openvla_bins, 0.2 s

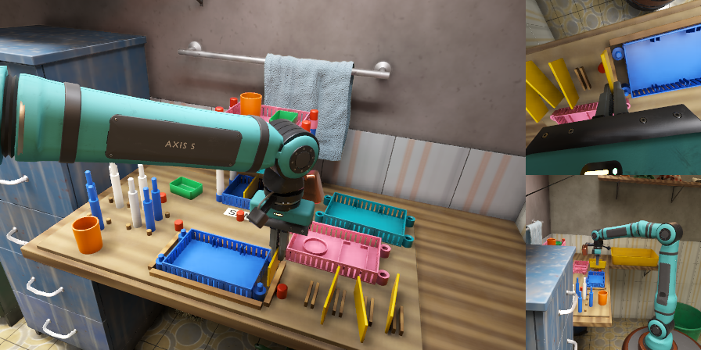R 30 152 681, -5 88 48, -94 -20 27, 4. Camera 563, 5 -88 -48

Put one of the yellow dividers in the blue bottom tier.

96 121 138 128 128 128 0
